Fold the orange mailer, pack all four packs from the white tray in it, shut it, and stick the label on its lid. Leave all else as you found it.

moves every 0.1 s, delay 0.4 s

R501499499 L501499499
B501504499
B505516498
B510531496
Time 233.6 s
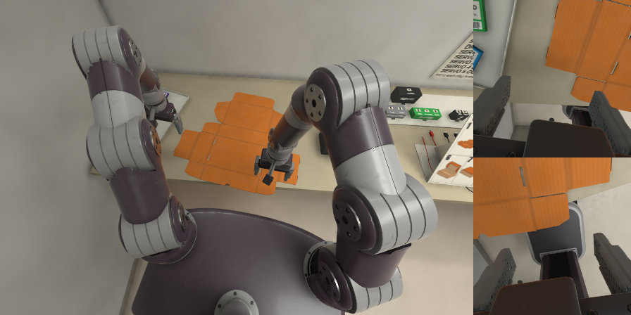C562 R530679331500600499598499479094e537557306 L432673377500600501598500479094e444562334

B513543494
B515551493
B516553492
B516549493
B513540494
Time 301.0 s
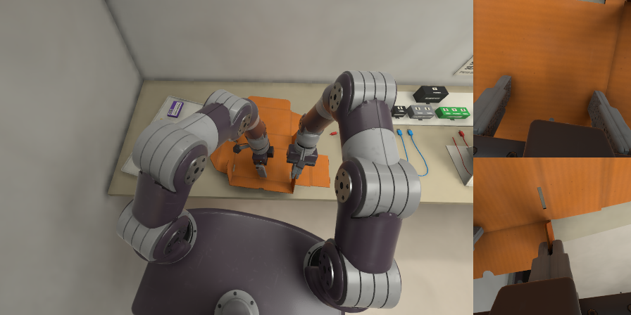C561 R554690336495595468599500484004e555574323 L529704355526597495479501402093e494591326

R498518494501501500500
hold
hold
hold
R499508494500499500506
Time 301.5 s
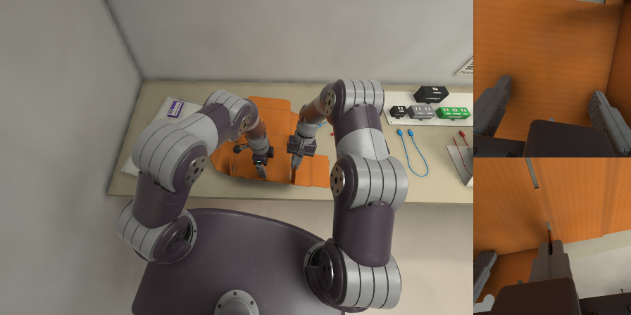C561 R556694345493594466598501483004e556582326 L529704354526597495479501402093e494590325

R500502500500497500500
R500504504502498500500
R500507508504499499500
R500509509505500499500
R500510509505500499500
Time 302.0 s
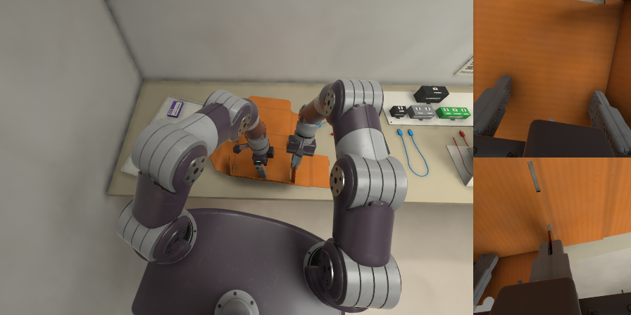C561 R556694345494594466599500483003e556582326 L529704354526597495479501402093e494590325

R500511509505501499500
R500510508505501499500
R500507504
hold
R499502500
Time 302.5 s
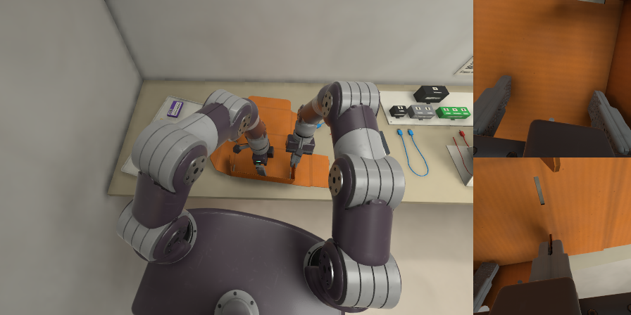C561 R556697349496595470599500486003e555584327 L529704354526597495479501402093e494590325

hold
R499500499500500500527
R500493493
R501484487501501500500
R502474486503501500500
R503466486504500499500
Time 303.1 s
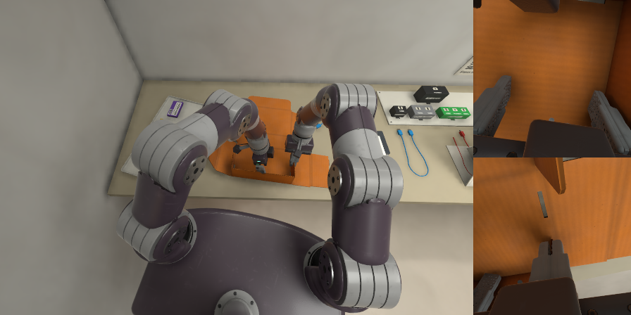C561 R556699351497597474599500485003e555586327 L529704354526597495479501402093e494590325

R505462486505500499500
R505464487505500499500
R503477492
R501491497
hold
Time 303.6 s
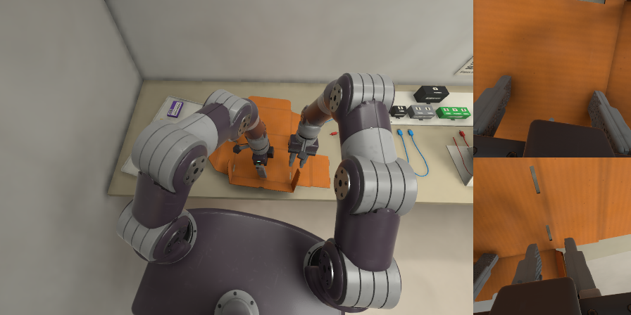C561 R557689346497598478599500485030e556573322 L529704354526597495479501402093e494590325

R500500500500500500500
hold
hold
R521499498502500500470
R542499497504500499500
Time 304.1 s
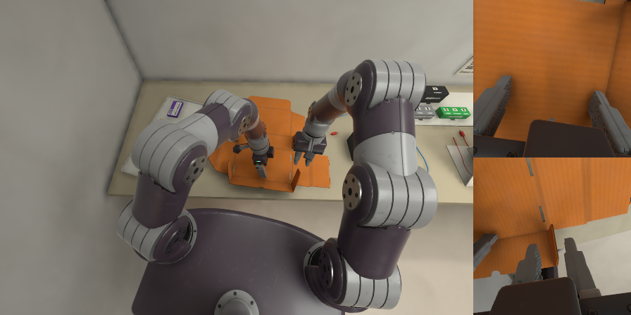C561 R558679342498598483599500485030e556563315 L529704354526597495479501402093e494590325

R551499497505500499500
R551500498505500499500
R548506500505500499500
R545514502504500498500
R542522505503499498500
